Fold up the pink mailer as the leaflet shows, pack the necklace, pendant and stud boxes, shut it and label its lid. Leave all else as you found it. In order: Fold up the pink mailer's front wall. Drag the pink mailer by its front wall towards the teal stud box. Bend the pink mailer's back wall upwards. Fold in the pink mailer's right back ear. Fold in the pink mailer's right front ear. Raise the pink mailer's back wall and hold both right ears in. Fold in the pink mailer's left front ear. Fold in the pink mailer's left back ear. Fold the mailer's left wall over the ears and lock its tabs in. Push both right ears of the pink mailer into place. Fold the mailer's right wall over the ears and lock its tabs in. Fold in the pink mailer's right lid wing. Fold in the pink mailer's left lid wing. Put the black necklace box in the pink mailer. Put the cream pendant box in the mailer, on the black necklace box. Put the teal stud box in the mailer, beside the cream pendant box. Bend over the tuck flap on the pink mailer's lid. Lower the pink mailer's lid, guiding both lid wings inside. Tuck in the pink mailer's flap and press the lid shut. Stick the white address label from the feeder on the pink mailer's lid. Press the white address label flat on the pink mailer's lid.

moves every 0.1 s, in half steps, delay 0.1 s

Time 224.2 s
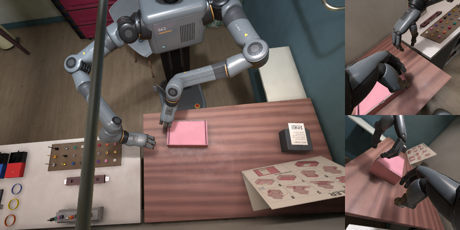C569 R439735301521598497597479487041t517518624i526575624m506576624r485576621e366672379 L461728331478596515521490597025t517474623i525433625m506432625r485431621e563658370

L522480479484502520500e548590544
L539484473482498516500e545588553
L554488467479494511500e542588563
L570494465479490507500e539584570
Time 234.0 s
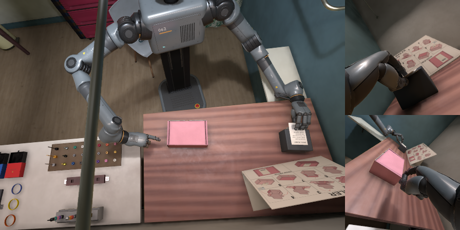C569 R439735301521598497597479487000t535578595i529610621m506540565r487538559e366672379 L634741318497553415502585553004t517469623i524449624m506448623r487450622e584713434

Lr500503499
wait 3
L500498500i500505499
hold
hold
Lt501490497
hold
Li500504498
Le517484510
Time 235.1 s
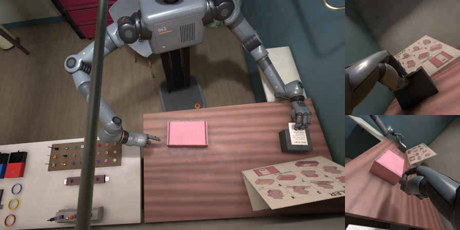C569 R439735301521598497597479487000t535578595i529610621m506540565r487538559e366672379 L634741318497553415502585553004t517469623i524450624m506448623r487451621e584713434

Le528474517
Le530472514
Le528470513
Le528468511
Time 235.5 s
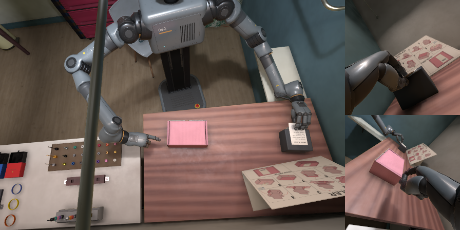C569 R439735302521598497597479487000t535578595i529610621m506540565r487538559e366672379 L634741318497553415502585553004t517469623i524450624m506448623r487451621e590707437

L498500502r500503498e529466508
R500500500 Le529464506
Lt502490498e528464500
Lr500502499e528462497
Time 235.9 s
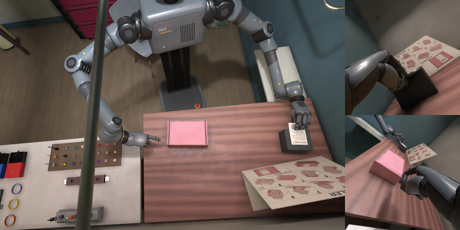C569 R439735301521598497597479487000t535578595i529610621m506540565r487538559e366672379 L634741318497553415502585553004t517469623i524449624m506448623r487450621e596700438

Le525460493
Le525458489
L499488504e524458497
L499464508
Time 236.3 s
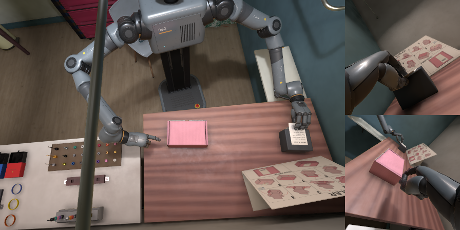C569 R439735301520598497597479487000t535578595i529610621m506540565r487538559e366672379 L634741318497553415502585553004t517469623i524449624m506448624r487450621e600693437

L488444516496500500500
L463430525486500500500t501487496
L433446525480500500500t500494498i500503500m500502500
L414462521476502501500t500495499i500505499
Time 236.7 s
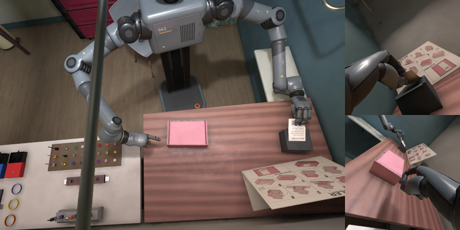C569 R439735302521598497597479487000t535578595i529610621m506540565r487538559e366672379 L628730322497548412502588548000t517464622i524452623m506448624r487452620e603686444

L405476514478502501500t500495499i499506498m500503499e489516540
L398488509484500500500t501493498i499506497e486522532
L394494503490500501500t501492498m500503499e483528524
L393498499e480532521
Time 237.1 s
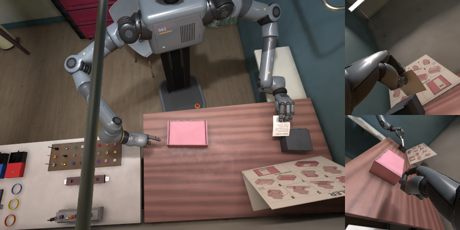C569 R439735301521598497597479487000t535578595i529610621m506540565r487538559e366672379 L607725324497535406501594535000t517465623i523453624m506449624r487452620e601689454

L393500497e478534517
L395500497t501493498i499506498e473538513
L395502497498500500500e469544510
L395500497e467546506
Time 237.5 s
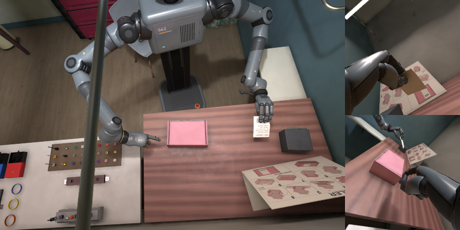C569 R439735301521598497597479487000t535578595i529610621m506540565r487538559e366672379 L580725324498533406500594533000t517465623i524453624m506450624r487452620e594700458

L393500497t501492498i499507497m500503499e464546502
L393500497
L393500497498502498500
L393500497
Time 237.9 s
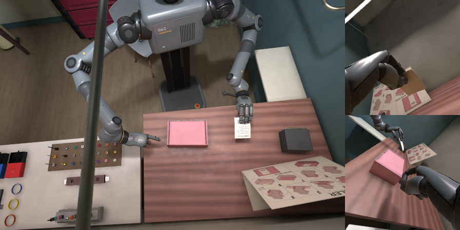C569 R439735301521598497597479487000t535578595i529610621m506540565r487538559e366672379 L559726323498533406500594533000t517465623i523453624m506450624r487452620e587708459

L395500497e452544490
L395500497e452540486
L393500497e447540482
L393500497498500500500e445538481
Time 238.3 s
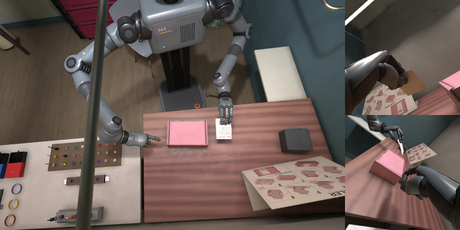C569 R439735301520598497597479487000t535578595i529610621m506540565r487538559e366672379 L536726322498532405501595532000t517465623i523453624m506450624r487452620e576718457

L395502497e445534479
L395502497e443530477
L395500499e440528475
L395500499e440524473
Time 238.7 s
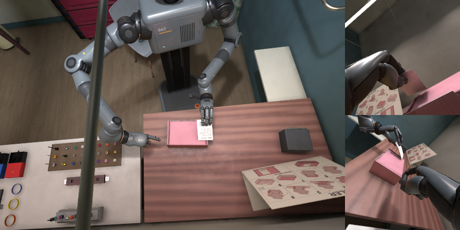C569 R439735301520598497597479487000t535578595i529610621m506540565r487538559e366672379 L510727322499532405501595532000t517465623i523453624m506450624r487452620e560727451

L393500497498500500500
L395502497
L415502499
L458498499
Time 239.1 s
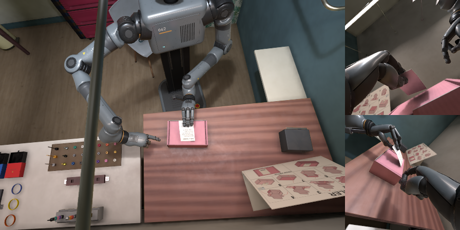C569 R439735301521598497597479487000t535578595i529610621m506540565r487538559e366672379 L488727321499531405500595531000t517465623i523453624m506450624r487452620e546731444

hold
hold
L502502502
R504500501502500502500 L500508500
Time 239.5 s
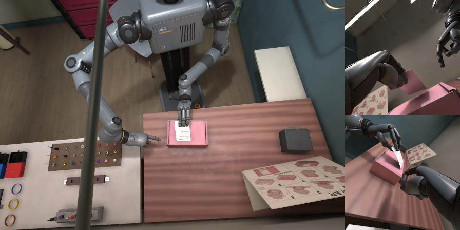C569 R439735301520598497597479487000t535578595i529610621m506540565r487538559e366672379 L487727321499531405500595531000t517465623i523453624m506450624r487452620e545731444

R510502503502502504500 L500520500
R519502504503502506500 L502528500
R521502507503502508500 L502528502
R521500507503504508500 L500526504
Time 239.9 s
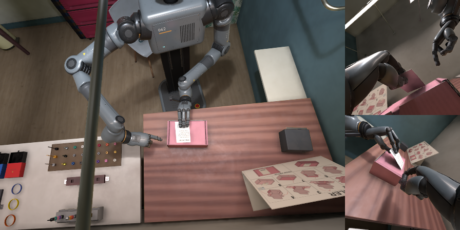C569 R442736302517599499597483485000t535578595i529610621m506540565r487538559e367672378 L487732321499531405500595531000t517465623i523453624m506450624r487452620e546731443

R519502506503504508500e505490489 L499522504t502492498i499508497m500503498
R519502506505502507500 L499518504
R521502505505502507500 L500514504
R523502505503502508500 L500512504
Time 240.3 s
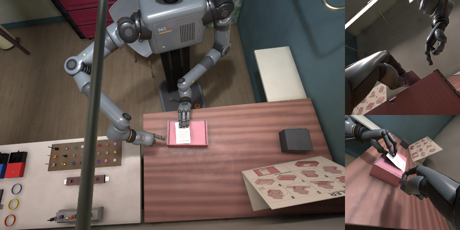C569 R446736304511599502598489483000t535578595i529610621m506540565r487538559e368671375 L487736322499531405500595531000t517466623i523454623m506451624r487452620e546731443

R521502505503502508500 L500508502
R515502506503502506500
R508500503 L500502500
R502500500
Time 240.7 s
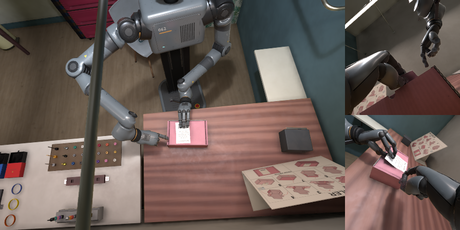C569 R449737305506600504598495481000t535578595i529610621m506540565r487538559e369671373 L487737322499531405500595531000t517466624i523455623m506451624r487452620e547731443

hold
hold
L499498504500492500500
L495498507500484500500
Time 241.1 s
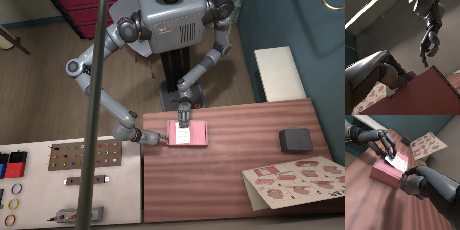C569 R449737305506600504598495481000t535578595i529610621m506540565r487538559e370671373 L487737322501531405500595531000t517466624i523455623m506451624r487452620e545731443

L495500505500488500500
hold
L500500500
hold
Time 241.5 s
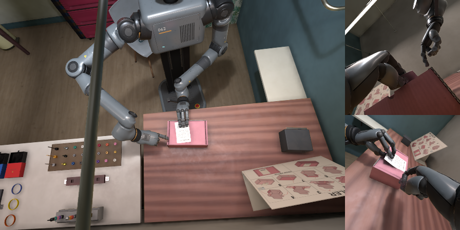C569 R449737305506600504598494481000t535578595i529610621m506540565r487538559e370671373 L486737323506531405498595531000t517466624i523455623m506451624r487452620e542732443

R506498501500500502500 Lt501493498i500504498m500502499
R530498500503500506500 L500496500t500498500i500501500m500501500
R559498501505500507500 L500494498t500501500i500499500m500499500r500499500
R574496499505498509500 L502496498t500501500i500498501m500498500r500498500
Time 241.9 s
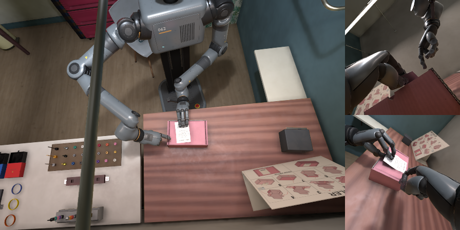C569 R454737305504600505598497481000t535578595i529610621m506540565r487538559e371672371 L486737323506531405498595531000t517467624i523455623m506451624r487452620e542732444

R574496499505498509500 L502494498t500502500i500497501m500498500r500497500
R561502500503500508500 L500494498t500502500i500496501m500497500r500497500
R545508502503500506500 L500494498t500505500i501493501m500492500r499493500e503500496
R526514501 L498494498t500511499i502480501m500486500r499487501e505500495
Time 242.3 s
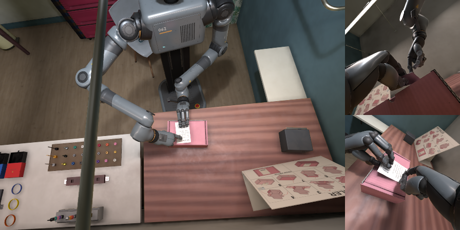C569 R468737305497600509598505482000t535578595i529610621m506540565r487538559e380676363 L486736322506531405498595531002t517469624i523454623m506448624r487449620e542732444

R514518500 L500494498t501513499i502480502m500486501r499490500
R506516501 L500494498t501512499i502484500r499488501
R500514500e502498498 L500494500
R498512500 L500496500
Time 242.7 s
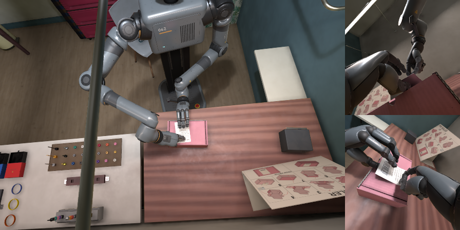C569 R471740305497599510598505482000t535578595i530610621m506540565r487538559e383678361 L486734322506531405498595531035t517484623i525433625m506433625r486433621e542732443

R498514500 Lt500501500
R500512500500500502500 Lt500499500
Lt500497500
Lt500496500
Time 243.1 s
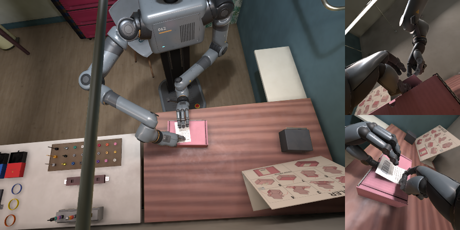C569 R471741305498600509598504482000t535578595i530611620m506540565r487538559e383678361 L486734322506531405498595531036t517485623i525432625m506432625r486432621e542732443

Lt500496500
Lt500496500
R498510500i500498501 Lt500496500
R498512500
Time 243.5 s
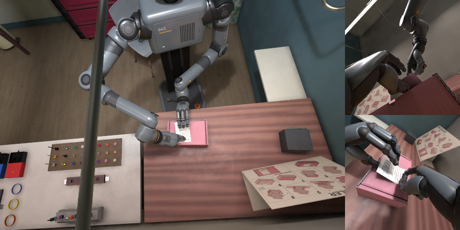C569 R471741305498600509598503482000t535578595i530611620m506540565r487538559e383679361 L486734322506531405498595531032t517481623i525432625m506432625r486432621e542732443

R498504500i500497501 Lt500497501
R500484500
R500468500
R500470500
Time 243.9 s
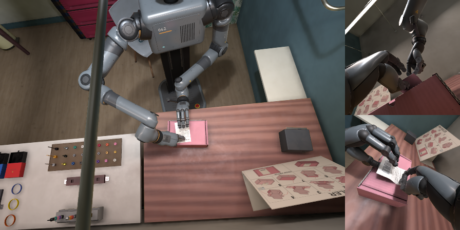C569 R471739305497599510598505482000t535578595i529609621m506540565r487538559e383678361 L486734322506531405498595531029t517478624i525432625m506432625r486432621e542732443

R500484516i500501500 Lt500501500
R498494547
R498506561 Lt500502500
R497522539
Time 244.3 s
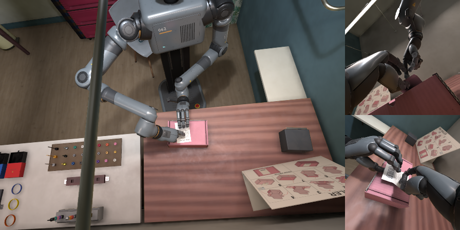C569 R471736311496599509598506482000t535578595i529610621m506540565r487538559e380676362 L486734322506531405498595531029t517478624i525432625m506432625r486432621e542732443

R500532512
R502532500 Lt500501500
R500528500
Ri500500499 Li500499499
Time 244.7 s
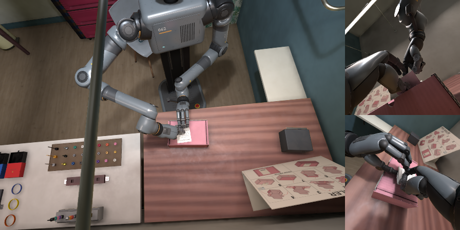C569 R471741314497600509598505482000t535578595i530612620m506540565r487538559e378677365 L486734322506531405498595531032t516481624i525433625m506432625r486432621e542732443

Ri500498500 L500500502t500499500
Ri500496501 L500500504i500499500
R500510500i500497501 L501500510t500498499
Ri499494503 L502500514t500497499
